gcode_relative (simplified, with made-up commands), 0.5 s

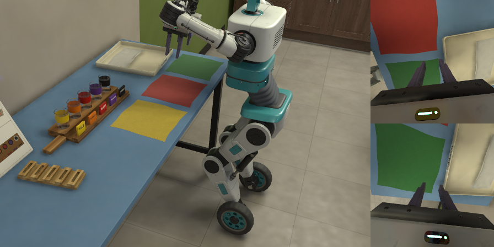R 462 -124 112, 14 2 -99, 98 13 14, 44. L 437 65 113, 14 2 -99, 98 13 14, 44. Base. Camera -395 1803 961, 33 -77 -55, -91 -42 4

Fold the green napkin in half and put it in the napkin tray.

T1 G91 G1 X-76.1 Y-38.1 Z-32.9 A-1.1 B6.9 C-4.7 S44.1
T2 G91 G1 X-62.3 Y-37.8 Z-32.2 A-1.0 B6.3 C-4.4 S44.2
